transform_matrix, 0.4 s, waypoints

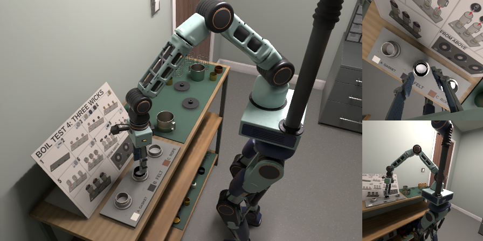R 405 408 84, 5 6 -100, 74 -67 -1, 56. Base. Camera -32 1083 1004, 28 -69 -67, -93 -38 0
matrix: 0.672 0.739 0.047 0.405 0.736 -0.674 0.061 0.408 0.076 -0.006 -0.997 0.084; gripper: 0.056
base: 0.000 0.000 0.000

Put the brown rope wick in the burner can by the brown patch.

matrix: 0.812 0.581 0.059 0.419 0.579 -0.814 0.054 0.250 0.079 -0.009 -0.997 0.113; gripper: 0.064
